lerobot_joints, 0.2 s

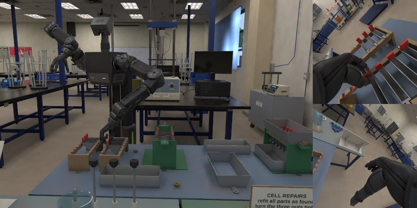R joints 143 23 -115 127 -89 66 -80, 410 -25 496, 0 0 -100, 100 0 0, 81, tips 13 -10 103, 18 89 104, 3 90 105, -11 90 102, -24 88 86. L joints 35 74 -72 98 94 -35 -49, 396 340 111, -7 12 -99, -51 85 14, 16, tips 13 -25 105, 20 -54 105, 6 -53 105, -8 -34 55, -18 -33 50. Torso joints 912. Base. Camera 1379 1298 562, -83 -53 -17, -54 84 1
{"right_j1.pos": 143.2, "right_j2.pos": 23.2, "right_j3.pos": -115.4, "right_j4.pos": 127.0, "right_j5.pos": -88.9, "right_j6.pos": 66.1, "right_j7.pos": -79.8, "right_grip.pos": 100, "right_thumb_x.pos": 12.5, "right_thumb_y.pos": -10.3, "right_thumb_z.pos": 103.3, "right_index_x.pos": 17.7, "right_index_y.pos": 89.0, "right_index_z.pos": 104.3, "right_middle_x.pos": 3.3, "right_middle_y.pos": 89.6, "right_middle_z.pos": 105.3, "right_ring_x.pos": -10.5, "right_ring_y.pos": 89.9, "right_ring_z.pos": 102.2, "right_little_x.pos": -23.7, "right_little_y.pos": 87.8, "right_little_z.pos": 85.8, "left_j1.pos": 35.4, "left_j2.pos": 73.7, "left_j3.pos": -72.5, "left_j4.pos": 98.2, "left_j5.pos": 93.8, "left_j6.pos": -34.7, "left_j7.pos": -48.6, "left_grip.pos": 20, "left_thumb_x.pos": 12.7, "left_thumb_y.pos": -25.0, "left_thumb_z.pos": 104.7, "left_index_x.pos": 20.2, "left_index_y.pos": -53.8, "left_index_z.pos": 104.8, "left_middle_x.pos": 5.6, "left_middle_y.pos": -53.2, "left_middle_z.pos": 105.2, "left_ring_x.pos": -8.3, "left_ring_y.pos": -33.8, "left_ring_z.pos": 55.4, "left_little_x.pos": -18.1, "left_little_y.pos": -33.0, "left_little_z.pos": 50.0, "t1.pos": 912.0, "forward.pos": 0.0, "left.pos": 0.0, "turn_left.pos": 0.0}

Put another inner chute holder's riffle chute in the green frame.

{"right_j1.pos": 143.2, "right_j2.pos": 23.2, "right_j3.pos": -115.4, "right_j4.pos": 127.0, "right_j5.pos": -88.9, "right_j6.pos": 66.1, "right_j7.pos": -79.8, "right_grip.pos": 100, "right_thumb_x.pos": 12.5, "right_thumb_y.pos": -10.3, "right_thumb_z.pos": 103.3, "right_index_x.pos": 17.8, "right_index_y.pos": 89.0, "right_index_z.pos": 104.3, "right_middle_x.pos": 3.3, "right_middle_y.pos": 89.6, "right_middle_z.pos": 105.3, "right_ring_x.pos": -10.6, "right_ring_y.pos": 89.9, "right_ring_z.pos": 102.2, "right_little_x.pos": -23.7, "right_little_y.pos": 87.8, "right_little_z.pos": 85.8, "left_j1.pos": 35.2, "left_j2.pos": 73.4, "left_j3.pos": -72.4, "left_j4.pos": 97.5, "left_j5.pos": 94.8, "left_j6.pos": -34.7, "left_j7.pos": -49.1, "left_grip.pos": 8, "left_thumb_x.pos": 12.7, "left_thumb_y.pos": -31.0, "left_thumb_z.pos": 104.7, "left_index_x.pos": 20.2, "left_index_y.pos": -50.8, "left_index_z.pos": 105.8, "left_middle_x.pos": 5.6, "left_middle_y.pos": -48.2, "left_middle_z.pos": 105.2, "left_ring_x.pos": -8.4, "left_ring_y.pos": -33.8, "left_ring_z.pos": 55.3, "left_little_x.pos": -18.0, "left_little_y.pos": -33.1, "left_little_z.pos": 50.0, "t1.pos": 912.0, "forward.pos": 0.0, "left.pos": 0.0, "turn_left.pos": 0.0}
